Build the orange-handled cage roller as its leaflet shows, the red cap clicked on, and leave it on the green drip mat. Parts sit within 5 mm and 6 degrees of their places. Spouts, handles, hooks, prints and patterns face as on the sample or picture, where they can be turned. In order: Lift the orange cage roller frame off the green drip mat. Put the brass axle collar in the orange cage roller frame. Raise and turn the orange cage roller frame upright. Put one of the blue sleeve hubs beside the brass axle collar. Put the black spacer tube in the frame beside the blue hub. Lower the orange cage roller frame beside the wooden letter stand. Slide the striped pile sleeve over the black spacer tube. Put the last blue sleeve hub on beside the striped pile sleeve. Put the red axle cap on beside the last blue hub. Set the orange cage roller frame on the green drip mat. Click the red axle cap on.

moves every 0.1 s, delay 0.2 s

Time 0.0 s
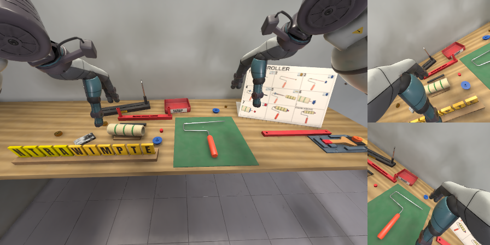C538 R553547350500600500487500599119t521486652i530630654m506630655e652544284 L435556337500600500513500401119t522514652i530370654m506370654e344544259

hold
R500498500 L500498500
R500493500e498499502 L500493500e503504504
R500487499e497495502 L500487499e505504505
R500482499e497490501 L500483499e506499504
R500478500e497485501 L500478500e506493504
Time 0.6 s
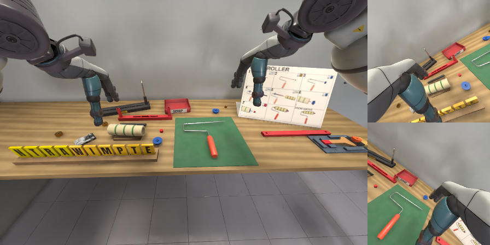C538 R552546350500600500487500599119t521486652i530630654m506630655e651546285 L435555337500600500513500401119t522514652i530370654m506370654e345547261

R500474500e496482502 L500474500e507490505
R500472500501500500500e496481502 L500472500e507488505
R500474500e497481501 L500474500e506486504
R500476500e497480501 L500476500501500500500e505485503
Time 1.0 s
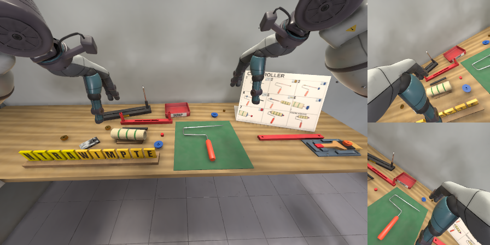C538 R552545353500600501487499599119t521486652i530630654m506630655e649548289 L435554340500600500513500401119t522514652i530370654m506370654e348553265

R500480500e498483500 L500481500e503487501
R500484500e499485499 L500484500e503488501
R500484500e499485499 L500484500e504488502
R500484500e499486499 L500484500e504488502
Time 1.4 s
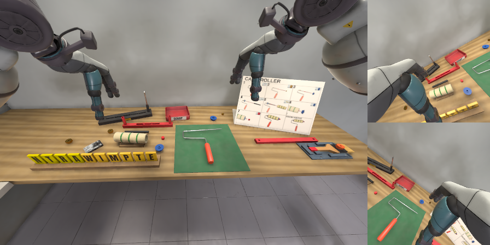C538 R552544355500600501487499599119t521486652i530630654m506630655e648548291 L435553342500600501513501401119t522514652i530370654m506370654e349555268

R500483500e498485500 L500483500e504488501
R500482500e499483499 L500482500e504486500
R500481500e499481498 L500481500e504484500
R500481499e499480498 L500481500e504484500
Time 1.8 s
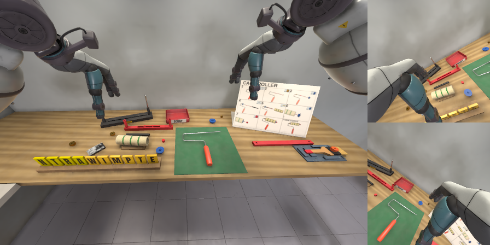C538 R552544357500600501487499599119t521486652i530630654m506630655e647549292 L435553343500600501513501401119t522514652i530370654m506370654e350557270

R500481500e499481498 L500481500e504485500
R500480500e499481498 L500480500e504485500
R500480500e499480498 L500480500e505485500
R500481500e499480497 L500482500e505485500
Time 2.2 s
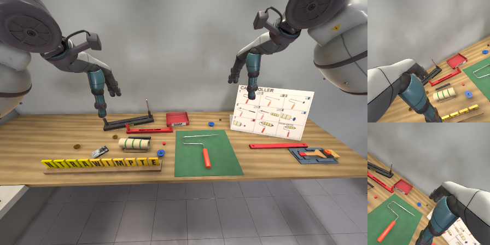C538 R551545359500600501487499599119t521486652i530630654m506630655e646550294 L434553346500600501513501401119t522514652i530370654m506370654e351560273

R500483501e499482497 L500483500e505487499
R500487501e500483495 L500487500e505489498
R500493501e501485494 L500493501499500500500e505493496
R500500500499500500500 L500500501e505501499
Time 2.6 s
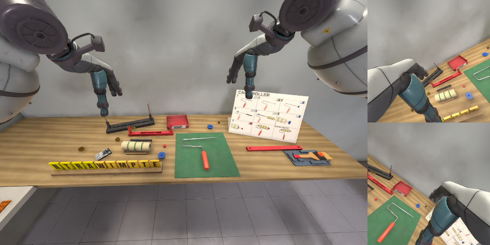C538 R551547363500600501487499599119t521486652i530630654m506630655e646552296 L434556350500600501513501401119t522514652i530370654m506370654e353564275

Le503504501
R500502501
hold
hold
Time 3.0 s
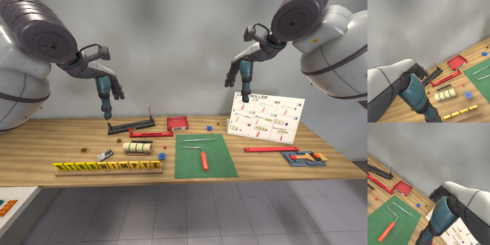C538 R551550364500600500487500599119t521486652i530630654m506630655e646553296 L434559351500600500513499401119t522514652i530370654m506370654e354568276

L500499499
Ri499500500m500494500
Ri496500500m500465495
Ri494500499m501435470
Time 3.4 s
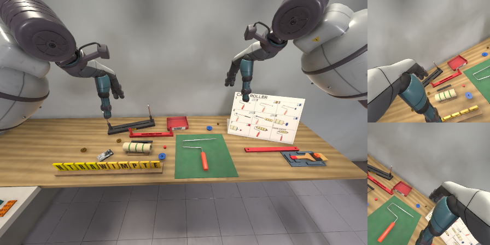C538 R551550364500600500487500599119t521486652i530630654m506629654e646553297 L434559351500600500513500401119t522514652i530370654m506370654e354568276

Ri493500499m502438449
Rm503465448
Rm502489469
hold
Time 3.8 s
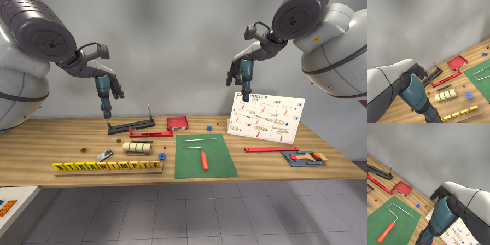C538 R551550364500600500487500599086t521486652i522629653m508557605e646553296 L434559351500600500513500401119t522514652i530370654m506370654e354568276

Rm500499496
hold
Rt500502500i500491502 L501500500t500499500i500501500m500502500
Rt500505501i500488502 L506501500498498501500t500495501i500505501m500505500e502491505
Rt500508501i500487501 L514504501496495501500t500492501i500508501m500508500e504482511
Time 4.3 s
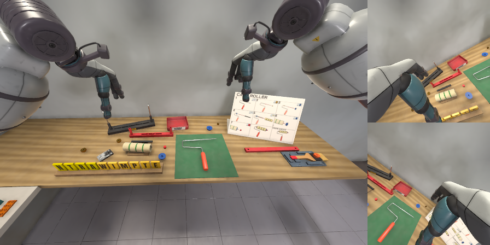C538 R551550364500600500487500599083t521487652i522627653m508555593e646553296 L434559351500600500513500401119t522513652i530371654m506370654e354568276

Rt500509501i500489500 L525507502494491502500t500490501i500509501m500510500e511474521
Rt500510500i500490500 L534511502491488502500t500490500i500510500m500511500e520471530
Rt500510500i500490499 L539512503489487502500t500490500i500510500m500511500e526465534
Rt500511500i500489493 L541514503489486503500t500490500i500510500m500511500e528459534
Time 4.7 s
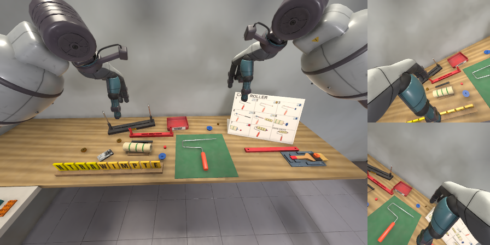C538 R551550364500600500487500599064t522498653i522611654m508555593e646553297 L443562351499600490525491404099t522502653i530383655m506382654e359558285

Rt500510500i502489488 L541514503489485503500t500489500i500510500m500511500e531452532
Rt500510497i503491484 L541512502489485502500t500489500i500510500m500511500e533453529
Rt501510490i503492488 L541512502489485502500t500489500i500510500m500511500e536458527
Rt502511483i501491494 L541514502489485502500t500490500i500510500m500510500e541461526
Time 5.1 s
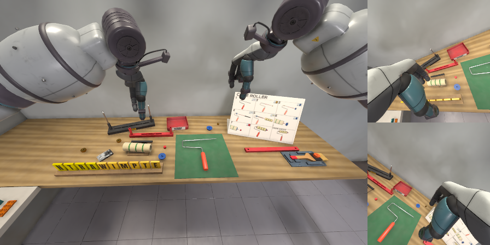C538 R551550364500600500487500599043t522511653i524595642m508555593e646553296 L461568351499596473546477415072t522489653i530396655m506396654e372539299

Rt502509484i500497498 L541513503489486502500t500492500i500505500m500505500e543460523
Rt501508489i500497499 L541514502489486502500t500498500i500505500m500504500e544462520
Rt500504496i500498500 L540516502490485502500t500498500e545463517
L539518503492485502500i500503500e547466515
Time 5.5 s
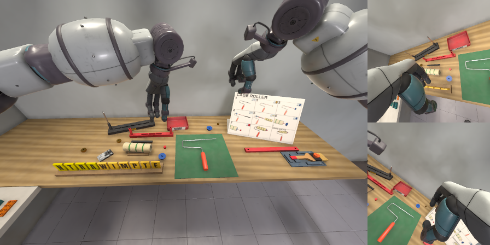C538 R551550364500600500487500599026t524524634i525588635m508555593e646553296 L479575352503590456565465432054t522479653i530405655m506405654e391522309

Rt500501500 L535524505496485503500t500493499i500506499m500503499e543484515
Rt500502500 L532531506501485504500t500499500i500500499m499500500e537505516
Rt500501500i500499500 L529538508506485504500i500498500m500499500e532514515
Rt500503499i500497498m500500499 L528544509510485504500e531517514
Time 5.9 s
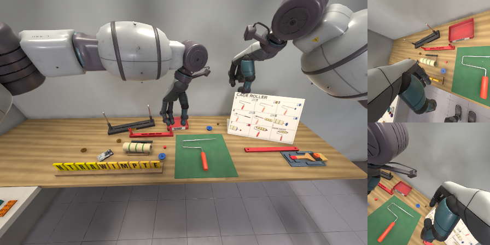C538 R551550364500600500487500599023t524527633i525586636m508555593e645553297 L495585354509587452580465452046t522475653i530410654m506408654e409515316

Rt500501500i500500499m500500501 L527545509511485505500e532519513
Rt500501500i500499500m500500501 L527545508511485506500e535519512
Rt500502501i500501501 L528546508511485506500e537521511
Rt500502500 L528547508511486505500e539522510
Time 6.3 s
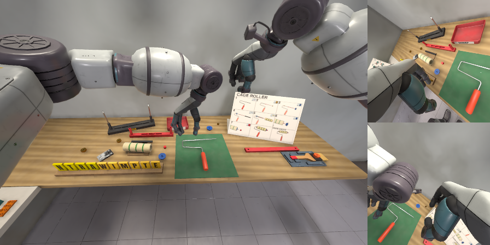C538 R551550364500600500487500599020t524529633i525585635m508554593e646553296 L507605358511594467592478468050t522477653i530407655m506407654e424523322

Rt500501500 L528547509511486505500
L528545509511485506500
L527545508510485506500e539548505
L525545508510486505500e532563502
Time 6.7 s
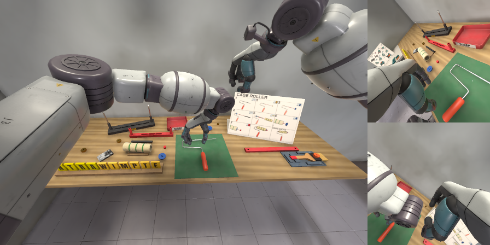C538 R551550364500600500487500599019t524531633i526585635m508555593e646553296 L519626363508598485599490487050t522477653i530407655m506407654e443534326

L520543506508489503500e524564498
L514536505506493503500e517554494
L506526503504496502500e509538494
L502516500e502522496
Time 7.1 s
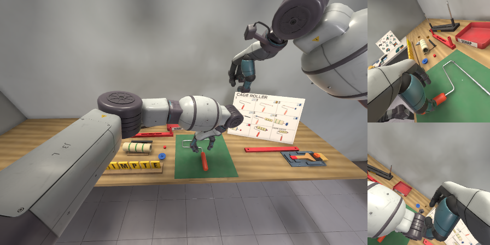C538 R551550364500600500487500599019t524531633i526585635m508555593e645553296 L528643366504600496600497503050t522477653i530407655m506407654e454560325

L499506500e498509498
hold
hold
hold
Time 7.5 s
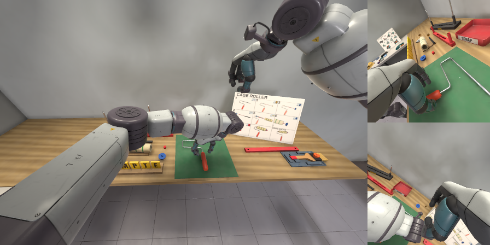C538 R551550364500600500487500599019t524531633i526585635m508555593e646553296 L528648366503600498600497504050t522477653i530407655m506407654e455566324

hold
hold
L502504501e501506499
L503509502e503513497
L503515501500501500500e503520496
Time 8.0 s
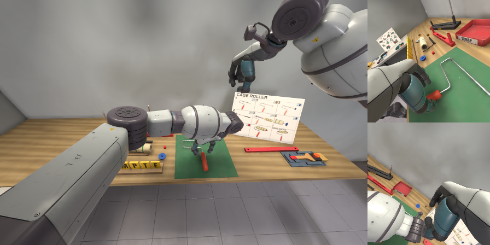C538 R551550364500600500487500599019t524531633i526585635m508555593e646553296 L528648366503600498600497504050t522477653i530407655m506407654e455567324

L502517501e503517496
L501517500
L500512501
L500508500
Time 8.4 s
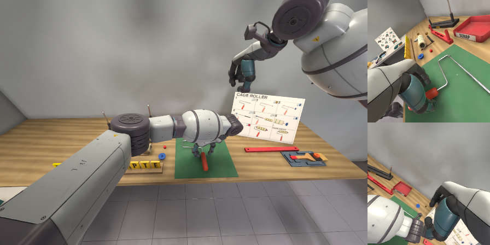C538 R551550364500600500487500599019t524531633i526585635m508555593e646553296 L530654367503600498600497503050t522477653i530407655m506407654e457573323

L500505499
L500502500
L500501500
hold
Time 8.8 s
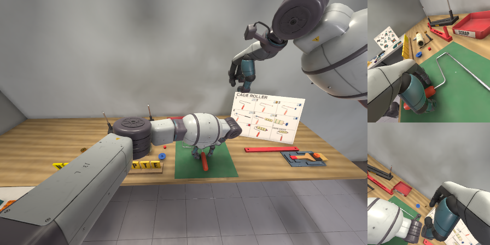C538 R551550364500600500487500599019t524531633i526585635m508555593e646553296 L530657367503600498600497503050t522477653i530407655m506407654e457575322

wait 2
L500501500
L500503500
L500503500
L500504500e500508498
Le499509497
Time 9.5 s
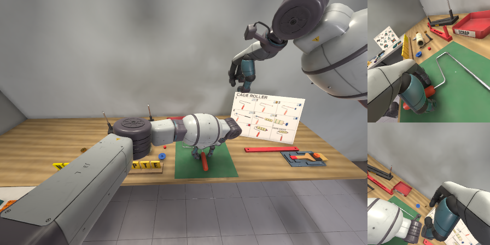C538 R551550364500600500487500599019t524531633i526585635m508555593e646553297 L529658367503600499600497503050t522477653i530407655m506407654e457575322

L500504500
hold
hold
hold
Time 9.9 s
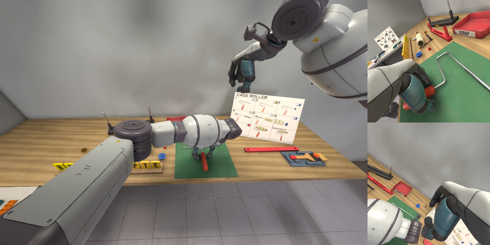C538 R551550364500600500487500599019t524531633i526585635m508555593e646553297 L529658367502600499600498503050t522477653i530407654m506407654e457577322

Rt500501500 L500503500t500498500i500501500m500501500
L499502500t500495500i500505500m500505500
L499500499
L499499499t500496500m500505500
R500502503500502500500 Lt499496500i500505500m500505500
R501506506500505500500 Li500505500m500505500
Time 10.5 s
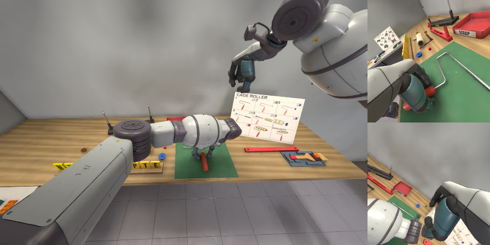C538 R551550364500600500487500599018t524531633i526585635m508555593e646553296 L529658367503600499600497503041t522472653i530412654m506412654e457577322

R502512512499510501500 Lt500496500i500505500m500505500
R502517517498514501500 Lt500496500i500505500m500505500
R502520521498517501500 Lt500496500i500505500m500505500
R502522522499518501500 Lt500496500i500505500m500505500
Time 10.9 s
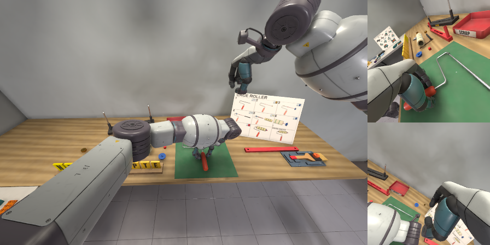C538 R551555369499600498501502600018t524531633i526585635m508555593e644555299 L529658367503600498600497503030t521468653i529418655m506418654e456577322

R503522523499518501500 Lt500495500i500505500m500501500
R503522523499518501500e492497509 Lt500499500i500501500
R503521523499519501500e491495510 Lt501488497i500507498m500504499
R503521522499519501500e491495510 Lt502476493i500514495m500508497
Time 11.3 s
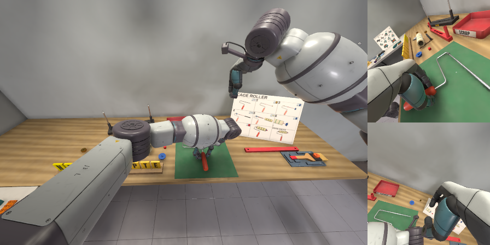C538 R552564379496600496527505596018t524531633i526585635m508555593e639557303 L529657367503600498600497503025t521466654i529421655m506420655e456577322

R502522522499518501500e491494510 Lt503468488i500521492m500511495
R503522523499518501500e491492510 L500499500
R503522523499518501500e489488511 L500496500t503468489i499521493m501512496
R502522522499518501500e489487511 L500491500t503469489
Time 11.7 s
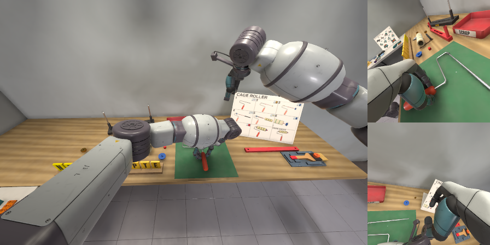C538 R553574389492600496553508584018t524531633i526585635m508555593e635554307 L529657366503600498600497503021t522463653i530422654m506422654e456577322

R503520522500518501500e488489511 L498483500500500498500
R503522522499519501500e487491512 L495476500499501497500
R502521522499519501500e485492513 L488465501498502493500e471481506
R502522522499518501500e484493513 L483459500498503490500e460465507
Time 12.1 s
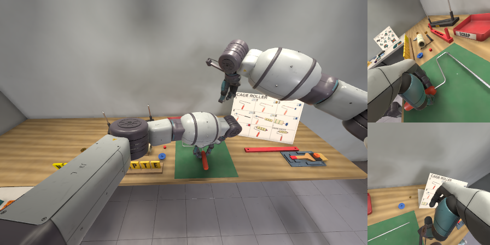C538 R554583399489599496574511566018t524531633i526585635m508555593e629549313 L528651367505600498600495502021t522463653i529423655m506422655e453574323

R502521522499518501500e483493513 L478453501498503487500e452446507
R502521521499518501500e482492513 L476451500496503485500e449441503
R503524521501518501500e482499513 L474451500496503485500e446456497
R503525521503517500500 L474454500496504484500e445475491
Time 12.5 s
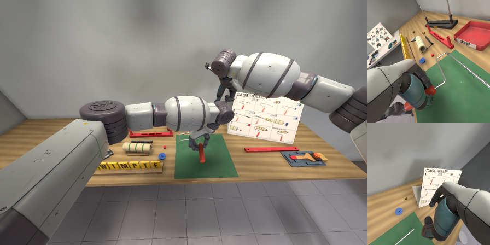C538 R556593408486599497589514543018t524531633i526585635m508555593e622546319 L521632366523597495597477498021t521463653i529423655m506422655e433555325

R504531520505516498500 L474465500496504484500e445492487
R503531520508516497500 L472473501496504483500e446500484
R503535519509516496500 L471484501495504482500e447509481
R504534520510515496500 L471489501496504482500e450513479
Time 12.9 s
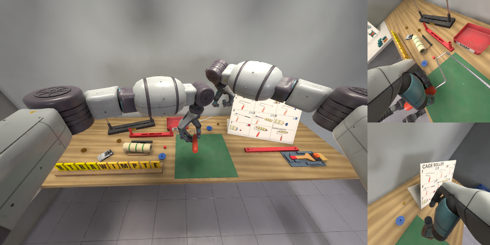C538 R557605418488599507597511520018t524531633i526585635m508555593e614550323 L510616366545589488589454494021t521463653i529422655m506422655e410549320

R503535520511515496500 L471492501496504482500e453516477
R503536519511515495500 L471494501496504482500e456520475
R503535519510515495500 L471493501497504482500e460525474
R503535520510515496500 L471495500496504482500
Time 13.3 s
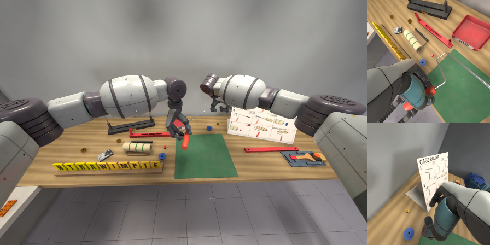C538 R559621427497597523600503498018t524531633i526585635m508555593e605558327 L499612366566573480573432493021t521463653i529422655m506422655e389555310

R503536520510515496500 L471495500496505482500
R503535520511515496500 L472494501497505482500
R503536520510515496500 L473495501496504482500
R503536520510515496500 L473495500496504482500
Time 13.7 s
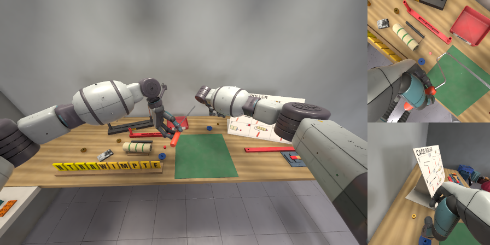C538 R561636437509593537597500475018t524531633i526585635m508555593e592567331 L487608366581552472552415492021t521463653i529422655m506422655e375565299

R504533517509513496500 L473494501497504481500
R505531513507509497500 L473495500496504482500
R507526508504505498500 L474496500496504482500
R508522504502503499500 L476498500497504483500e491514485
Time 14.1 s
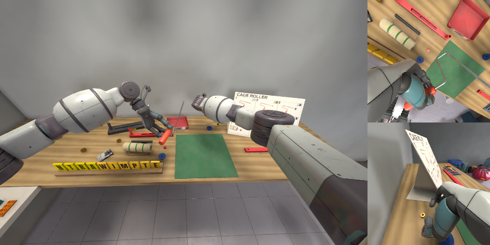C538 R564650445521587544590500457018t524531633i526585635m508555593e574576334 L476605365590526464527404495021t521463653i529422655m506422655e368573290

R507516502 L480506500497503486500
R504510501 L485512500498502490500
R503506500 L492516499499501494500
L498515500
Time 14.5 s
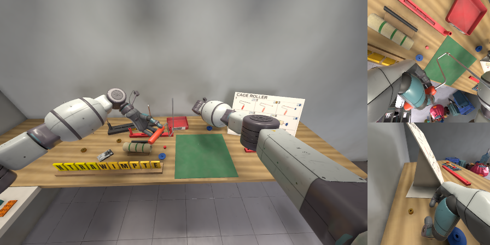C538 R566658446523586545589500454018t524531633i526585635m508555593e569580334 L467606366591506459506400498021t521463653i529422655m506422655e365580285

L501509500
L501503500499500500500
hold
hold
